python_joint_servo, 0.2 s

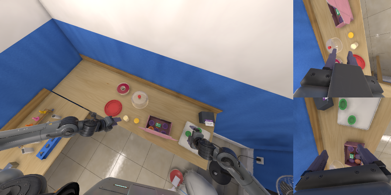R joints -23 59 -17 131 -37 -57 1, 317 -290 306, 42 0 -91, -91 0 -42, 94. L joints 38 83 -86 136 -19 -28 -24, 306 235 353, 38 -38 -85, -60 60 -53, 37. Torso joints 735. Base. Head 10 66. Camera 219 11 1045, 40 7 -91, 18 -98 0
right.servo_j([-0.394, 1.025, -0.303, 2.290, -0.654, -0.998, 0.024])
right.gripper.move(0.094)
left.servo_j([0.665, 1.456, -1.506, 2.379, -0.330, -0.497, -0.424])
left.gripper.move(0.037)
torso.move(0.735)
base.move(0.000, 0.000, 0.000)
head.move(0.176, 1.151)

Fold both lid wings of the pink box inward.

right.servo_j([-0.395, 1.027, -0.301, 2.290, -0.653, -0.996, 0.024])
left.servo_j([0.666, 1.454, -1.505, 2.378, -0.333, -0.498, -0.422])
base.move(-0.004, 0.004, 0.033)
head.move(0.177, 1.151)
